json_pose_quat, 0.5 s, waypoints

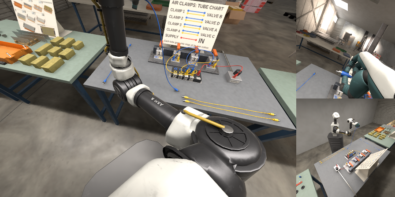R 525 -316 411, 57 -24 -79, 53 -63 57, 2, tips 18 34 106, 18 57 108, 7 45 62, -10 43 55, -22 42 51. Base. Camera 102 -49 504, 43 -38 -82, -59 -80 6
{"arm": {"position": [0.525, -0.316, 0.411], "rotation": [0.234, 0.872, 0.364, 0.230], "gripper": 0.002, "thumb": [0.018, 0.034, 0.106], "index": [0.018, 0.057, 0.108], "middle": [0.007, 0.045, 0.062], "ring": [-0.010, 0.043, 0.055], "little": [-0.022, 0.042, 0.051]}, "base": [0.000, 0.000, 0.000]}

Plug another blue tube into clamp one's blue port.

{"arm": {"position": [0.475, -0.348, 0.485], "rotation": [0.304, 0.859, 0.337, 0.237], "gripper": 0.000, "thumb": [0.019, 0.043, 0.102], "index": [0.020, 0.048, 0.104], "ring": [-0.010, 0.043, 0.056], "little": [-0.021, 0.041, 0.051]}}
